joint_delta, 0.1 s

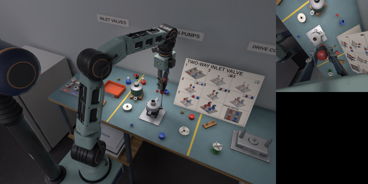R joints -5 17 -29 81 8 83 82, 490 -138 244, 1 0 -100, 97 -26 1, 31. Torso joints 298. Base. Camera -224 -368 868, 65 35 -68, 45 -89 -2

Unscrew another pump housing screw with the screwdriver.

R536500543499490502227470 B500500500
